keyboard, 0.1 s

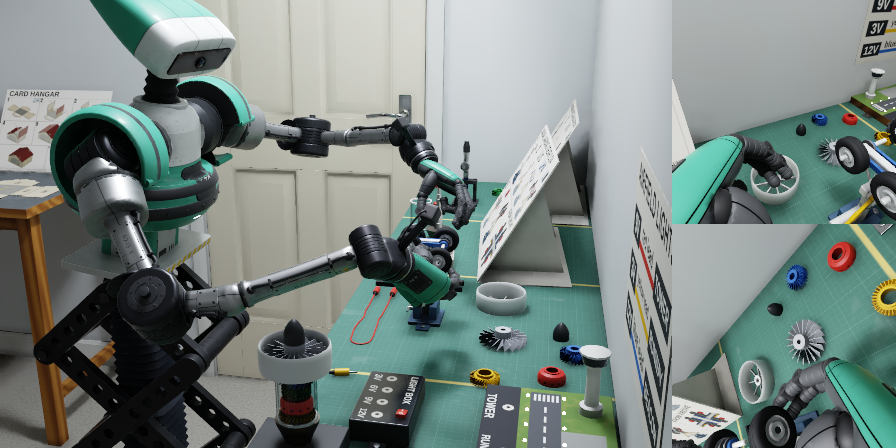R 163 469 1297, 21 8 97, 65 73 -20, 41, tips 15 17 124, 24 74 126, 6 72 125, -10 43 56, -22 42 51. L 196 460 1527, -21 80 -57, -92 5 40, 56, tips 15 -11 124, 24 -82 125, 6 -82 125, -10 -40 66, -21 -40 59. Base. Camera 617, -1 29 96, 100 2 0

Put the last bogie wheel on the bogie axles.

R> d3 w10 i2 e1 j1 x15 L> a1 w2 i2 e2 l3
